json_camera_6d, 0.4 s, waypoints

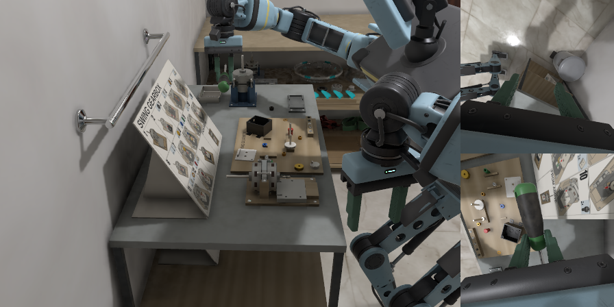R -17 -231 1411, 3 95 32, -100 1 4, 26. L 236 106 765, 4 86 51, -97 16 -19, 64. Base. Camera 721, -3 -86 -51
{"right": {"position": [-0.017, -0.231, 1.411], "rotation": [-0.037, 0.324, -0.945, -0.999, 0.013, 0.044], "gripper": 0.026}, "left": {"position": [0.236, 0.106, 0.765], "rotation": [0.241, 0.483, -0.842, -0.969, 0.159, -0.187], "gripper": 0.064}, "base": [0.000, 0.000, 0.000]}

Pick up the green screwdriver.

{"right": {"position": [0.049, -0.172, 1.288], "rotation": [0.068, 0.275, -0.959, -0.996, 0.071, -0.051], "gripper": 0.000}, "left": {"position": [0.235, 0.103, 0.774], "rotation": [0.243, 0.542, -0.804, -0.969, 0.162, -0.184], "gripper": 0.064}, "base": [0.000, 0.000, 0.000]}
